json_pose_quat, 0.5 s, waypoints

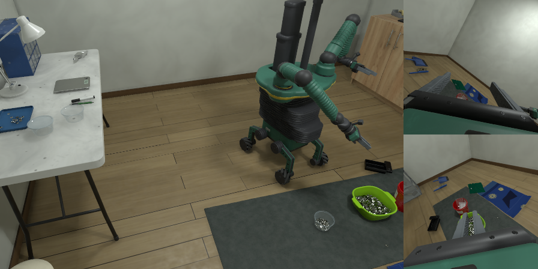R 636 -34 568, 56 57 -60, 72 -70 0, 13. L 224 510 732, 99 8 -11, 11 -94 33, 110. Base. Camera 1292 -1529 1626, -70 40 -59, 50 86 0
{"right": {"position": [0.636, -0.034, 0.568], "rotation": [0.174, -0.824, -0.348, -0.411], "gripper": 0.013}, "left": {"position": [0.224, 0.510, 0.732], "rotation": [0.086, 0.729, 0.152, 0.662], "gripper": 0.110}, "base": [0.000, 0.000, 0.000]}

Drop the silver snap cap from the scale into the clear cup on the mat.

{"right": {"position": [0.636, -0.034, 0.443], "gripper": 0.012}, "left": {"position": [0.223, 0.510, 0.607], "rotation": [0.085, 0.729, 0.151, 0.662]}}
